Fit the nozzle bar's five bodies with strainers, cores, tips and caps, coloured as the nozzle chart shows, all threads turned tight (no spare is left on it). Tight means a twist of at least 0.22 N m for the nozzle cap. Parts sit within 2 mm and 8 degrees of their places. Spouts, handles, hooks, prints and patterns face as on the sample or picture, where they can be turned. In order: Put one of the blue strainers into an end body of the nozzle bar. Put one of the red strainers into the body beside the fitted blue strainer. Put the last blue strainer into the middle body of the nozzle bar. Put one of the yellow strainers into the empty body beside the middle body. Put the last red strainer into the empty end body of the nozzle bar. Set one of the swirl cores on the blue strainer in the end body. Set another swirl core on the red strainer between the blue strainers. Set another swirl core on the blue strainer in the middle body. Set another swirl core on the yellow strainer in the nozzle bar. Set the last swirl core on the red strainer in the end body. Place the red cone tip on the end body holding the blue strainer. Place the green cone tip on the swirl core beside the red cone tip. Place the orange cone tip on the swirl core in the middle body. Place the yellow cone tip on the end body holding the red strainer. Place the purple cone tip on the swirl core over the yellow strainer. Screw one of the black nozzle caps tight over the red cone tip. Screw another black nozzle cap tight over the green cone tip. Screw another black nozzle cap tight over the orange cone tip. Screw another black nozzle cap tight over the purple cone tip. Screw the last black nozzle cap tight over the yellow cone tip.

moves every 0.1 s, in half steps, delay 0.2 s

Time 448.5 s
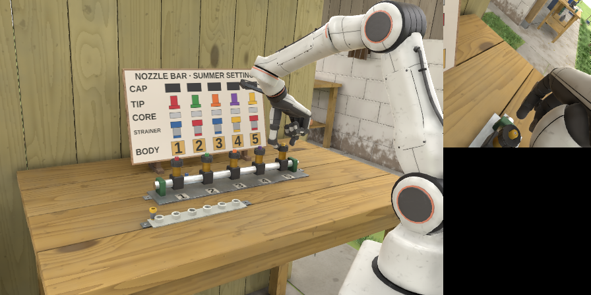C517 R558590569502600502576497564041t521524670i522611674m509562605r486557593l470556584e589495459

R518458447t500501500
R512472462498502499500
R507486479
hold
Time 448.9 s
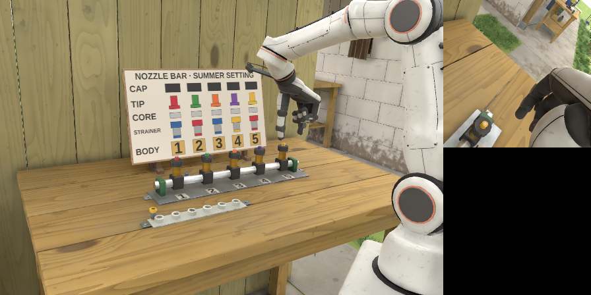C517 R562577558502600503576497564048t521517677i522612677m509562605r486557594l470556584e595490448

hold
Rt500501500
hold
hold
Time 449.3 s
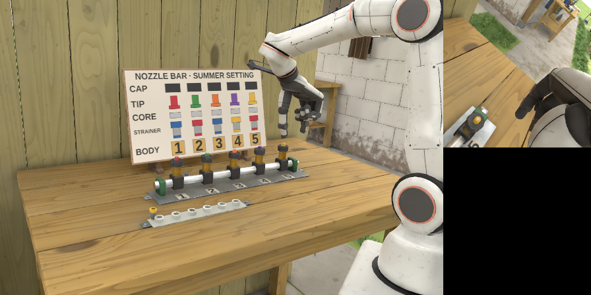C517 R563576556502600502577497564046t521520676i522612677m509562605r486557594l470556584e596490446

hold
hold
hold
hold
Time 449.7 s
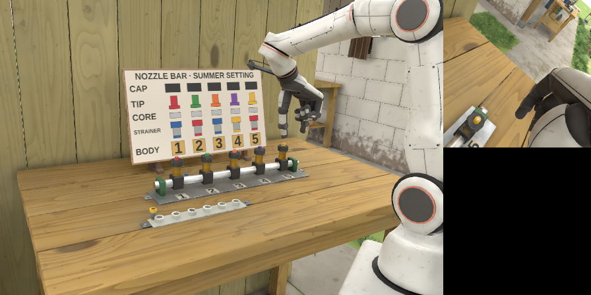C517 R563576556502600502577497564045t521521676i522612677m509562605r486557594l470556584e596490446

hold
hold
hold
hold
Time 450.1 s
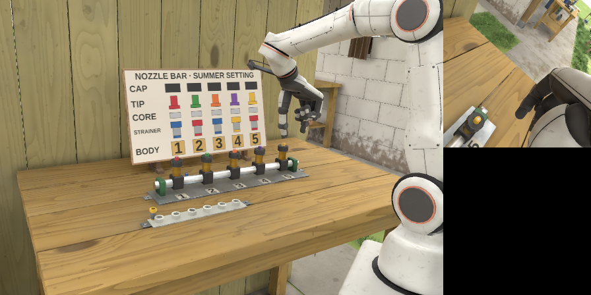C517 R563576556502600502577497564045t521521676i522612677m509562605r486557594l470556584e596490446

done
